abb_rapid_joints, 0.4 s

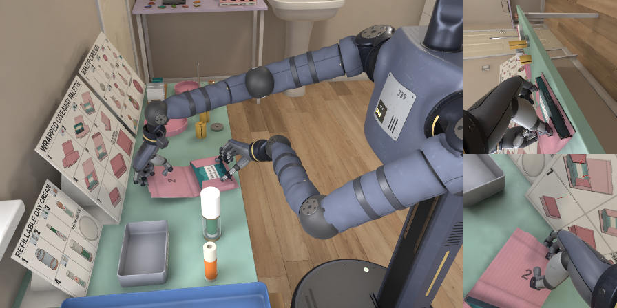R joints 67 17 -64 39 61 -68 6, 688 -204 31, -36 -7 -93, 91 20 -36, 26, tips 16 19 107, 16 76 108, 6 44 75, -10 40 66, -21 39 59. L joints 47 -9 -91 77 -9 -54 6, 489 -242 29, 79 8 -61, -11 99 -1, 61, tips 11 5 125, 12 -98 126, 6 -44 73, -10 -40 65, -21 -39 58. Torso joints 669. Base. Camera 561 717 778, -9 -81 -58, -99 11 0
T_ROB_R: MoveAbsJ [67.0,17.1,-64.4,38.9,60.8,-68.4,6.3], vmax, fine, tool0;
T_ROB_R: g_MoveTo 26.0;
T_ROB_R: Set_thumb [16.0,18.7,106.8];
T_ROB_R: Set_index [16.4,75.7,108.3];
T_ROB_R: Set_middle [6.0,43.7,74.6];
T_ROB_R: Set_ring [-10.0,40.4,66.4];
T_ROB_R: Set_little [-21.0,39.1,59.3];
T_ROB_L: MoveAbsJ [47.1,-8.8,-90.6,77.4,-8.5,-54.2,6.2], vmax, fine, tool0;
T_ROB_L: g_MoveTo 60.6;
T_ROB_L: Set_thumb [10.6,4.6,124.7];
T_ROB_L: Set_index [12.3,-98.3,125.6];
T_ROB_L: Set_middle [6.0,-43.6,72.7];
T_ROB_L: Set_ring [-9.8,-40.0,64.9];
T_ROB_L: Set_little [-21.3,-39.5,58.4];
Set_torso [668.9];
Set_base [0.0,0.0,0.0];

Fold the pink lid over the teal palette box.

T_ROB_R: MoveAbsJ [74.9,15.4,-65.0,35.6,64.9,-89.0,4.8], vmax, fine, tool0;
T_ROB_R: g_MoveTo 25.3;
T_ROB_R: Set_thumb [15.9,18.5,106.7];
T_ROB_R: Set_index [15.9,74.5,107.7];
T_ROB_R: Set_middle [6.0,43.7,74.7];
T_ROB_R: Set_ring [-10.1,40.5,66.6];
T_ROB_R: Set_little [-21.1,39.0,59.3];
T_ROB_L: MoveAbsJ [46.7,-8.9,-91.3,76.4,-10.6,-53.8,6.8], vmax, fine, tool0;
T_ROB_L: g_MoveTo 59.1;
T_ROB_L: Set_thumb [15.0,3.2,125.4];
T_ROB_L: Set_index [14.8,-98.2,126.1];
T_ROB_L: Set_middle [5.9,-43.7,72.6];
T_ROB_L: Set_ring [-9.9,-40.1,65.7];
T_ROB_L: Set_little [-21.4,-39.4,57.8];
